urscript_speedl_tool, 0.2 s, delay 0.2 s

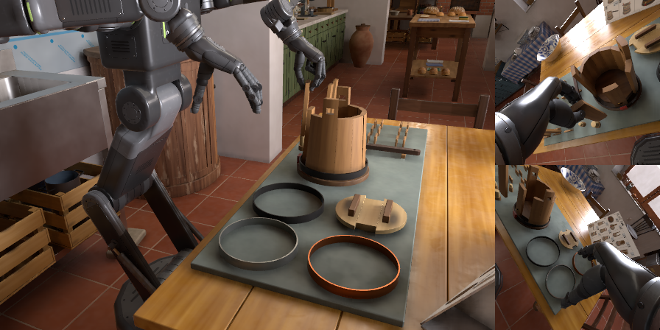R -49 223 780, 0 100 0, 100 0 9, 96, tips 15 -12 123, 21 106 124, 4 106 125, -13 107 122, -28 104 102. L 169 282 1187, -4 100 1, -97 -4 24, 9, tips 15 -34 124, 23 -58 126, 6 -58 125, -10 -42 56, -22 -41 51. Base. Camera 1315, -1 41 91, 100 2 0

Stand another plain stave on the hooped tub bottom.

speedl(in_tool([-0.002, 0.001, 0.001, 0.00, 0.00, 0.00]), a=5) # right
rq_move(0) # right
set_thumb([0.000, 0.000, 0.000]) # right
set_index([0.000, 0.000, 0.000]) # right
set_middle([0.000, 0.000, 0.000]) # right
set_ring([0.000, 0.000, 0.000]) # right
set_little([0.000, 0.000, 0.000]) # right
speedl(in_tool([0.215, 0.033, 0.023, 0.09, -0.02, -0.23]), a=5) # left
rq_move(255) # left
set_thumb([0.000, 0.000, 0.000]) # left
set_index([0.000, 0.000, 0.000]) # left
set_middle([0.000, 0.000, 0.000]) # left
set_ring([0.000, 0.000, 0.000]) # left
set_little([0.000, 0.000, 0.000]) # left
set_base([0.000, 0.000, 0.00])
